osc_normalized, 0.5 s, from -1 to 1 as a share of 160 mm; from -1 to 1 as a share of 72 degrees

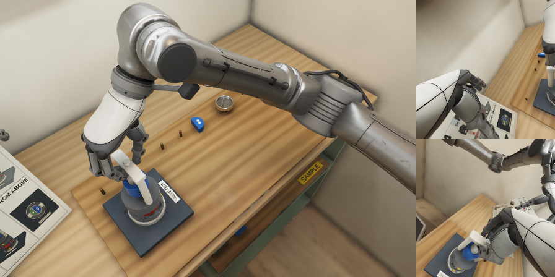R 571 116 1042, 0 0 -100, -25 97 0, 20, tips 16 32 134, 25 68 135, 7 68 135, -11 47 60. L 656 310 1091, 0 0 -100, -94 34 0, 104, tips 9 10 133, 25 -112 135, 6 -113 135, -11 -113 131. Base. Camera 257 125 1491, 52 -29 -80, -52 -86 -2

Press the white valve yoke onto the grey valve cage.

[0.001, -0.004, 0.016, 0.000, 0.000, 0.000, 0.41, -0.009, -0.035, 0.001, 0.001, 0.042, 0.002, 0.000, 0.046, 0.002, 0.000, -0.007, 0.037, 0.000, 0.000, 0.000, 0.000, 0.000, 0.000, -1.00, 0.000, 0.000, 0.000, 0.000, 0.000, 0.000, 0.000, 0.000, 0.000, 0.000, 0.000, 0.000, 0.000, 0.000, 0.000]
